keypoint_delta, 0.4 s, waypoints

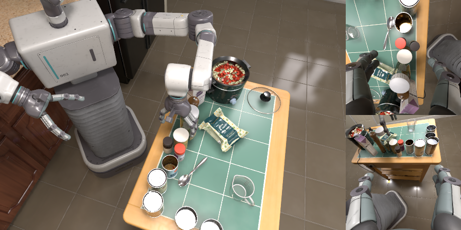R -334 695 434, 76 64 -5, -18 13 -98, 126, tips 0 -75 146, 12 74 147, -12 74 147. L 26 768 444, 3 99 -13, -90 8 43, 108, tips 0 63 146, 12 -62 147, -12 -62 147. Camera 999, 1 84 54, 100 -1 0

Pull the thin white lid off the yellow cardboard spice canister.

R500500500 L515567502515492532471511526t500490500i500511500m500511500
